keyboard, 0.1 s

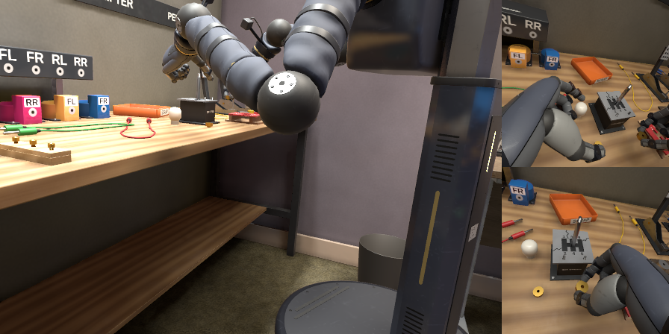R -60 36 1089, -27 94 -22, -65 -1 76, 6, tips 15 32 124, 15 61 125, 6 45 62, -10 42 56, -22 42 51. L -150 -10 965, 32 58 75, 92 0 -40, 53, tips 15 0 124, 15 -93 125, 6 -43 74, -10 -40 66, -21 -39 59. Base. Camera 882, 1 22 97, 100 -7 0

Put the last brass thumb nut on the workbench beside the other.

R> d2 f20 s2 x6 L> x1
